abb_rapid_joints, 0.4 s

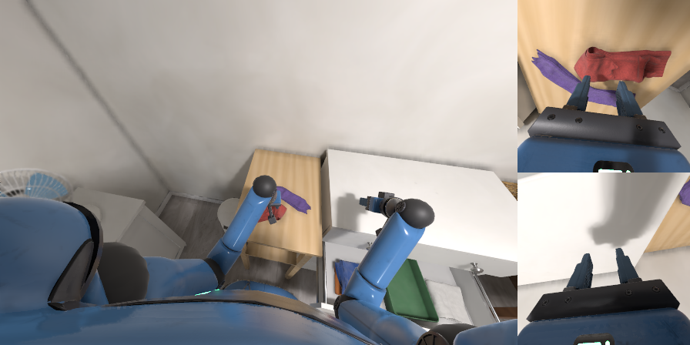R joints 23 5 129 13 -101 -16, 507 -342 456, 59 -1 -81, 1 100 0, 44. L joints -26 7 118 -1 -110 35, 461 36 378, 23 -9 -97, -15 98 -13, 48. Torso joints 697. Base. Head 11 52. Camera 104 15 1054, 61 12 -78, 20 -98 0
T_ROB_R: MoveAbsJ [23.0,5.2,129.5,13.2,-100.6,-16.0], vmax, fine, tool0;
T_ROB_R: g_MoveTo 43.5;
T_ROB_L: MoveAbsJ [-25.8,7.3,117.5,-1.2,-110.2,34.6], vmax, fine, tool0;
T_ROB_L: g_MoveTo 47.9;
Set_torso [697.1];
Set_base [0.0,0.0,0.0];
Set_head [11.5,51.6];

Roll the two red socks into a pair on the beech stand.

T_ROB_L: MoveAbsJ [-28.6,9.4,115.0,-4.9,-111.8,35.6], vmax, fine, tool0;
T_ROB_L: g_MoveTo 50.9;
Set_base [-0.1,0.0,0.0];
